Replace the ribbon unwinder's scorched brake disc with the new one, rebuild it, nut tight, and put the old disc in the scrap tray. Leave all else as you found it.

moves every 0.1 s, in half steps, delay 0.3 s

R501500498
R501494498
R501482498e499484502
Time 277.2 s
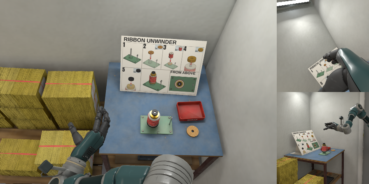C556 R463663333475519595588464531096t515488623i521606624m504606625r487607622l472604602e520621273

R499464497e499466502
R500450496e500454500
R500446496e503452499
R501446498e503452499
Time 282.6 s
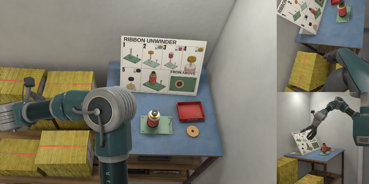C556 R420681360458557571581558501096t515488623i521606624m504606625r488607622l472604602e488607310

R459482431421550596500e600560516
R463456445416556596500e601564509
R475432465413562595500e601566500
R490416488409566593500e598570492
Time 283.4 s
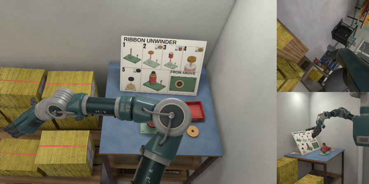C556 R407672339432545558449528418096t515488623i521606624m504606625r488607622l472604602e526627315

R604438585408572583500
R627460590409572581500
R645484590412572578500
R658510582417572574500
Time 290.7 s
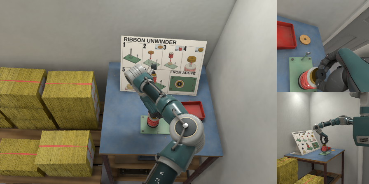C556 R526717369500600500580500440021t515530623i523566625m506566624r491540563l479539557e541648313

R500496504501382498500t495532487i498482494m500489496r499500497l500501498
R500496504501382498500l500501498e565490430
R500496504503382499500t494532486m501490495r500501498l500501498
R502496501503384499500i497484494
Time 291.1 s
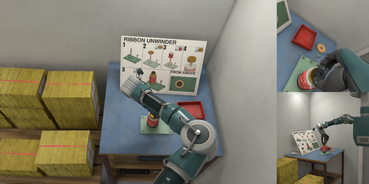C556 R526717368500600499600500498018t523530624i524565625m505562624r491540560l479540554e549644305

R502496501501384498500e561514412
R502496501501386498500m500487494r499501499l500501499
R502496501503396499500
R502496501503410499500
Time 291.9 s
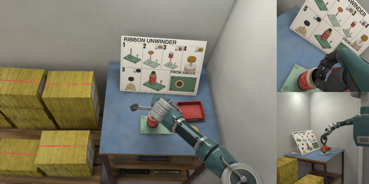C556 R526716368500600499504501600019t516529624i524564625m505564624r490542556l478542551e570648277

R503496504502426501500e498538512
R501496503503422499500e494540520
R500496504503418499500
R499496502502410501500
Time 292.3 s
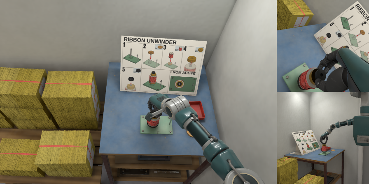C556 R526716368500600499453501588019t516529624i524564625m505564624r490543556l478542551e571650275

R499496502502398501500t498531486m501487494
R498496504500388500500
R496496503500384500500
R495496502500384500500
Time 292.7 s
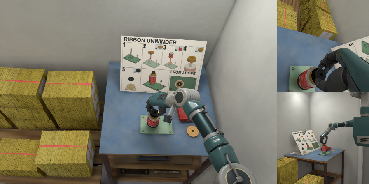C556 R527716368501600500412501548019t517530624i524565625m505564625r490543556l478542551e569656281

R496496500500384500500
R496498500501384498500
R494496499501384498500e416494571
R494496499499384497500
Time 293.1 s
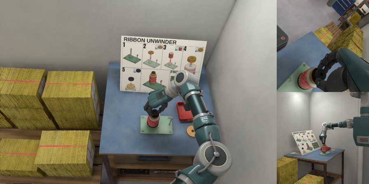C556 R527716368500600500404500471019t516531623i525565625m505565625r490543556l478542551e557659299

R494496499499384497500
R495496497499408497500e455456526
R495496497501452498500
R495496497500484500500
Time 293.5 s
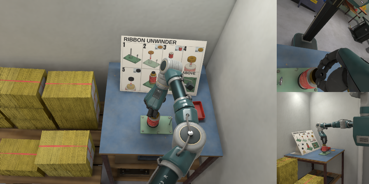C556 R527716369500600501455500411019t515531623i525565625m505566625r490543556l478542551e542659313

hold
Rt501530487i497482494m500484493
hold
Rt500516495i498491497m500492497
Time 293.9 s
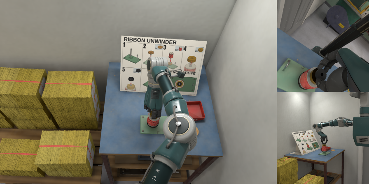C556 R527716369500600500495500400019t514531623i525565625m505566625r490543556l478542551e537653316

Rt500501500i499501500m500500501
Rt500499500i499502500m500501500
Rt500499500i499502500m500502500
R497498496500526500500t499499499i499502499m500502499
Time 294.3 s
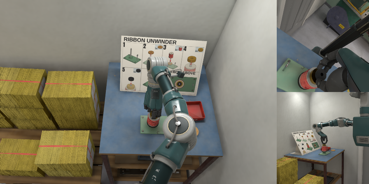C556 R527716369500600500495500400019t514530624i526564625m505566625r490543556l478542551e536653316

R497498496500568500500t500498500i500502500m500503500
R500500496502602501500t500492500i500507500m500507500r500498504l500499503e538512479
R502500496502614501500i499506500m501505500
R502498496501616503500m501503500r500498507l501498505
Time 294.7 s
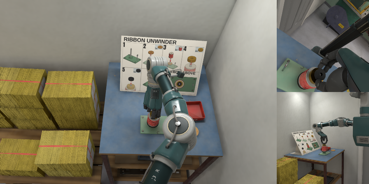C556 R526716369500600500490500401025t514528624i525568625m505568625r490543556l478542551e537653316

R497498496501618503500i499501500l500499503e580504436
R497498496499618502500r500500504l500500503
R497496496501616503500r500500502l500500502e578490410
R499498497501616503500r500500502
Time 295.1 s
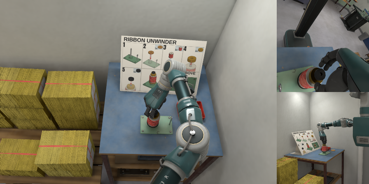C556 R527716369501600500424501435038t514520624i524574625m506574625r490541560l478540554e548655308

R499498497502618501500l501500501
R497498496502610501500r500500501l501500501e548484417
R497498496504596502500
R496498498502584501500l500499501
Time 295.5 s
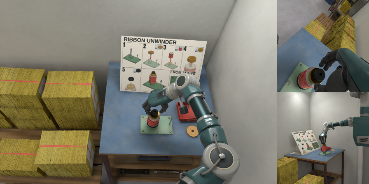C556 R527716369501600499401501511039t514520624i524575625m506574625r490540565l478540558e563654291

R496500498502578501500e511480470
R496500498502574501500
R497498496502570501500e506498485
R497498496501572503500e505524494
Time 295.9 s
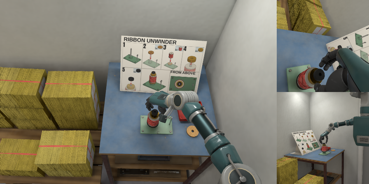C556 R527716368501600499431501573039t514520624i524575625m506574625r490540566l479540559e570650277

R499500497500578500500
R498498499502582501500
R496498500502590501500
R496498500500604500500
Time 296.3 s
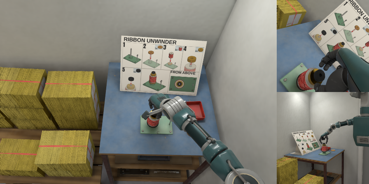C556 R527716368500600500475500597039t514520624i524575625m506574625r490540566l478539559e572650274

R497498501500614500500
R498498499500616500500
R498498499500616500500e437490587
R497498496498616499500
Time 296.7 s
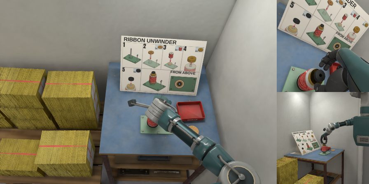C556 R527716368499600500538500592039t514520624i524575625m506574625r490540566l478539559e568650281

R496498495497618501500
R496500495497618501500e431502568
R496502495497616501500e425480563
R496498498497616501500e429474551
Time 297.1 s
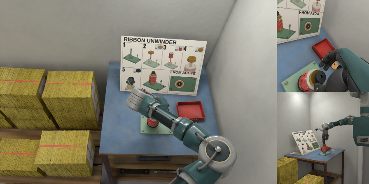C556 R527716369500600501594500535039t514520624i524575625m506574625r490540566l478539559e557648298

R496496498499592502500e444482539
R496496498500548500500
hold
hold
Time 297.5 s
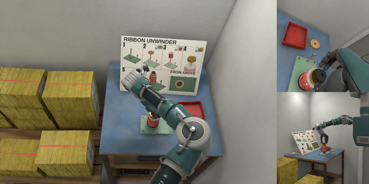C556 R527716368500600500589500455039t514520624i524575625m506574625r490540566l478539559e543646311

hold
R498498499499500502500t501505500i500495500m500495500
Rt501510500i500490500m500489500
Rt501510500i500489500m500488500
